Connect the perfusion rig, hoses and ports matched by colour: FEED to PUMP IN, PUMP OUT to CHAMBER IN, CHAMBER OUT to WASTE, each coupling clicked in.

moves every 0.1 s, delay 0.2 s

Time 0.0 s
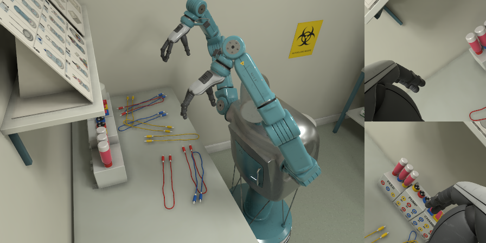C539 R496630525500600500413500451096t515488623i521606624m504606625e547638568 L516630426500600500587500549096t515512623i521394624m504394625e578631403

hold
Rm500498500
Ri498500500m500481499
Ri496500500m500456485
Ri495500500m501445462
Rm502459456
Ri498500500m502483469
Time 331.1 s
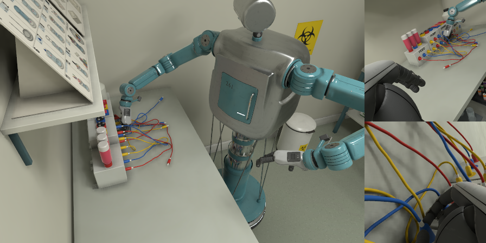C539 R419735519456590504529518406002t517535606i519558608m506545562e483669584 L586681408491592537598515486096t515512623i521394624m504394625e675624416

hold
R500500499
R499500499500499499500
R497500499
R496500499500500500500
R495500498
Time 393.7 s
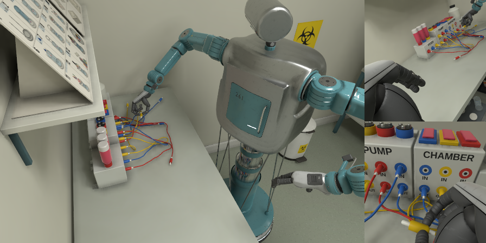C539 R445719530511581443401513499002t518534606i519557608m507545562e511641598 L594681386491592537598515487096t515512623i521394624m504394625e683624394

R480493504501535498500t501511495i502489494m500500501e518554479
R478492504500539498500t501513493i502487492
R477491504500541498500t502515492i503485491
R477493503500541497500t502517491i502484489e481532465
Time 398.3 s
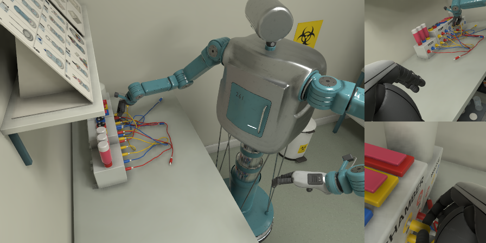C539 R414719529458585467471522593001t516536606i518558609m507545563e502681561 L595681386491592537598515487096t515512623i521394624m504394625e683624394

R486497493
R487497493
hold
R494498497
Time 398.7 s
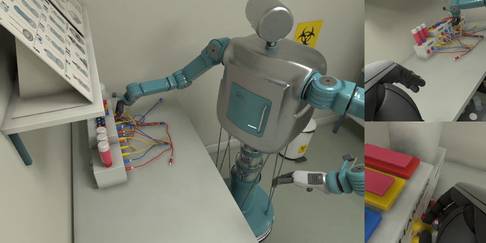C539 R412719528458585468472522593000t514537605i518559608m507545563e501680559 L595681386491592537598515487096t515512623i521394624m504394625e683624394

R498499499
R500500501
R502500501
R502500501
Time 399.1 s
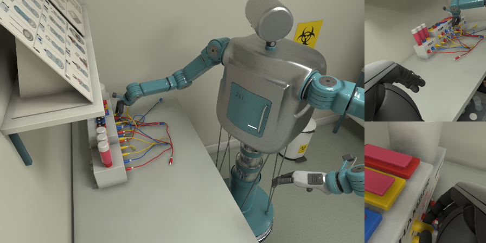C539 R412719528457584467471522593000t514537605i518558609m507545563e502681560 L594681386491592537598515487096t515512623i521394624m504394625e683624394

Rt506525482i506474479
Rt506523484i506476482m500500499
Rt505520487i505478485
Rt505523484i505476482
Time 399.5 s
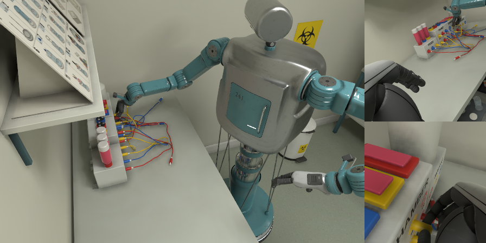C539 R413719529458584467471522593000t515536606i518558609m507545563e502681560 L594681386491592537598515487096t515512623i521394624m504394625e683624394

R500500500t503515491i503484490
R499500500t500503499i500497499
R498500500t500499500i500501500m500500501
Rt500499500i499502500
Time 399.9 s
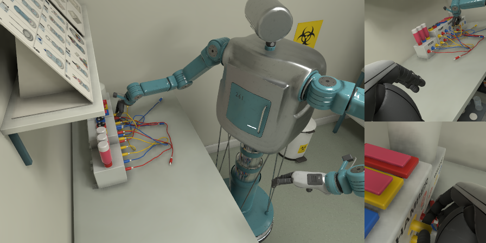C539 R413719529458584467471522593001t516536606i519558609m507545562e502681560 L594681386491592537598515487096t515512623i521394624m504394625e683624394

R501500500t501498500
R506496502t500497500i499502500
R512491504500497500500t501493500i499506499m500499503
R519485507502491498500t501495500i499506498m500499506
R526483510504483496500t502498500i500503499m500500506
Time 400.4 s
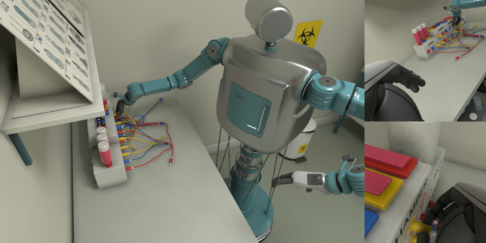C539 R414718529458584467470522593006t515532606i518561609m507545563e503681563 L594681386491592537598515487096t515512623i521394624m504394625e683624394

R533486514506472493500m500500506e518478547
R540491518509464492500m500500505
R547495520511460493500m500499504
R551498521512459494500m500500503
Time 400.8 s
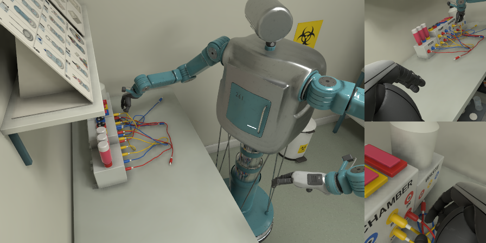C539 R426712534474589462445518581011t517529606i518565608m507544570e511673580 L594681386491592537598515487096t515512623i521394624m504394625e683624394

R552500522513459495500
R551504522514459497500
R549512521514459499500e547480522
R545521518513460501500e550495510
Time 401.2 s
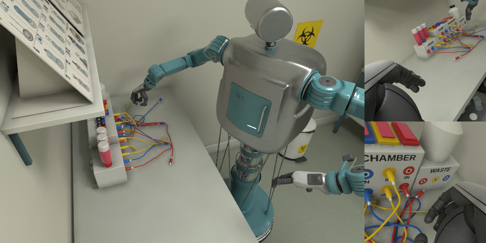C539 R448711543501596472409512540010t517529606i518565608m507544574e529661597 L594681386491592537598515487096t515512623i521394624m504394625e683624394

R540528515512462503500e549505501
R533530512511466504500e541507496
R524525509508475503500e528505496
R515516505505484502500e517504496
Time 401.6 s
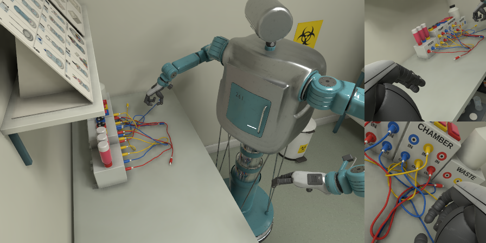C539 R467721551507600494401506487011t517529606i518565608m507544574e548661599 L594681386491592537598515487096t515512623i521394624m504394625e683624394

R506508502e509503498
R502502501501498500500e502501499
R500501500e499499501
hold
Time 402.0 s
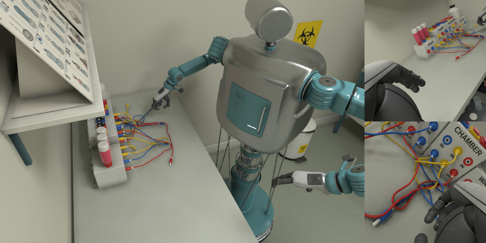C539 R472726554505600501405505468011t517529606i518565608m507544574e553662598 L594681386491592537598515487096t515512623i521394624m504394625e683624394

hold
hold
Rt508504502i499506503m499500503
Rt531519501i499524511m498505525
Rt545537492i501557503m497543550
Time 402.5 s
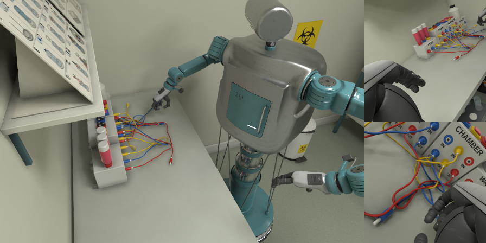C539 R472727554505600501405505468011t518529606i518566608m507544574e553662598 L594681386491592537598515487096t515512623i521394624m504394625e683624394

Rt539551478i507562491m503596533
Rt514555467i505544483m501598505
Rt495541473i507522485m497565478
Rt490522483i505507494m497514491
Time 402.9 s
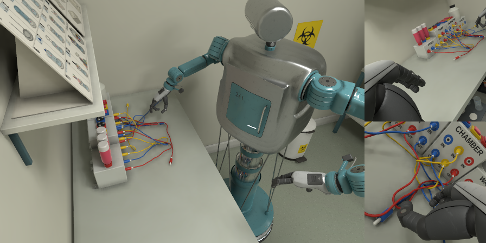C539 R472727554505600501405505468026t564562601i519620614m508586626e553662598 L594681386491592537598515487096t515512623i521394624m504394625e683624394

Rt492506498i504499501
Rt494495509i503488510m499458519
Rt489487516i503483514m500410500
Rt481481517i502480514m501406461
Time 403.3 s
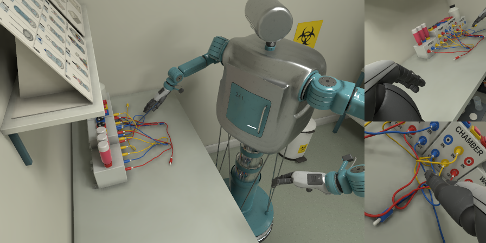C539 R472727554505600501405505468024t560601575i527638602m504642613e553662598 L594681386491592537598515487096t515512623i521394624m504394625e683624394

Rt479485510i501480512m502441438
Rt484489506
Rt492497498
Rt498497500m500500495
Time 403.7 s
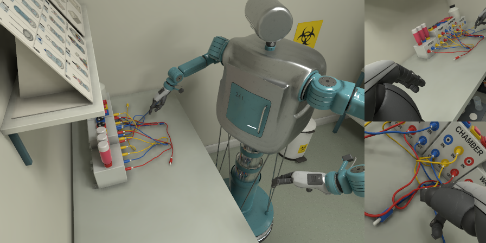C539 R472727554505600501405505468000t541585593i529617618m505541583e553662598 L594681386491592537598515487096t515512623i521394624m504394625e683624394

Rt500497501
R499504500t500497502
R499511500t500498501m500500499
R499519499500500501500
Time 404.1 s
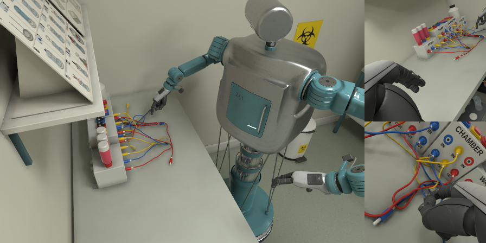C539 R472727554505600501405505468000t533579594i529610622m506540565e552662598 L594681386491592537598515487096t515512623i521394624m504394625e683624394

R498526498
R499523497
R500515495
R502507492
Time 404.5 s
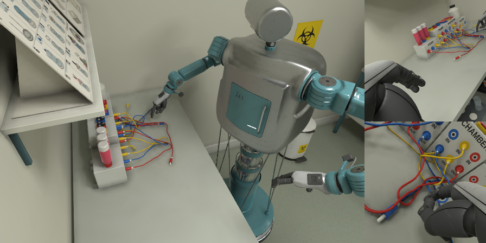C539 R471735553504600501405505468000t533578594i529610622m506540564e552667595 L594681386491592537598515487096t515512623i521394624m504394625e683624394

R504503488
R507501480
R509500472
R512500466
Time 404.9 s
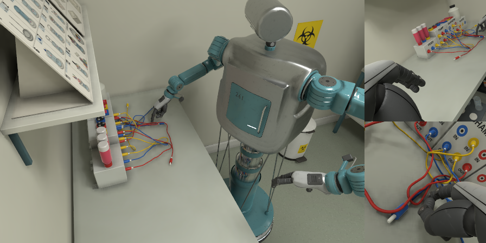C539 R472738549504600501405504468000t533578594i529610622m506540564e553671592 L594681386491592537598515487096t515512623i521394624m504394625e683624394

R514500464
R515501464
R514501466
R511500473
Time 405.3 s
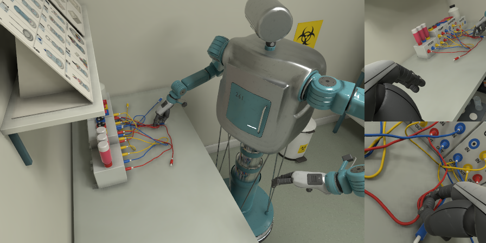C539 R477738537504600501405504468000t533578594i529610622m506540564e555677587 L594681386491592537598515487096t515512623i521394624m504394625e683624394

R508500481i500499500
R505501489
hold
R500500500i501500500
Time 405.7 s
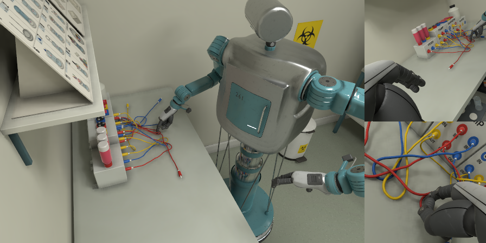C539 R482739525504600501405504468000t533578594i528610622m506540564e558683579 L594681386491592537598515487096t515512623i521394624m504394625e683624394

hold
hold
R500493501
R500485503
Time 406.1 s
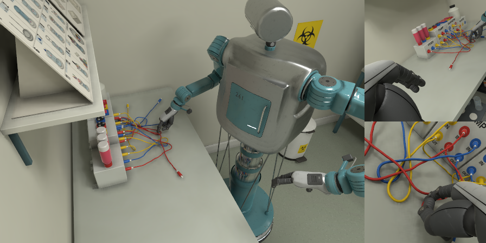C539 R482739524504600501405504468000t533578594i529610621m506540564e558683579 L594681386491592537598515487096t515512623i521394624m504394625e683624394

R498475508
R494470516
R487473530
R480480544500500501500
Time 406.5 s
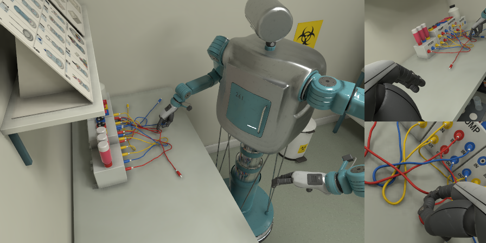C539 R481731527504600501405504468000t533578594i529610622m506540564e557680583 L594681386491592537598515487096t515512623i521394624m504394625e683624394

R475487554
R472491560500500501500
R470493561e493476518
R468495558500500501500e492492506
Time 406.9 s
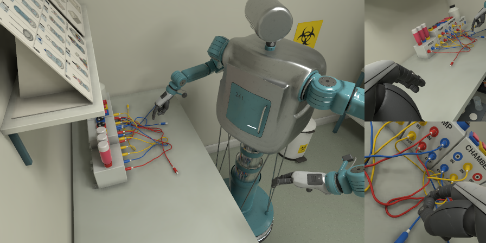C539 R474724543503600501405504468000t533578594i529610622m506540564e555671592 L594681386491592537598515487096t515512623i521394624m504394625e683624394

R461499549500500502500e481503500
R453504539e466503500
R444510529500500501500e452502498
R439515521500500501500
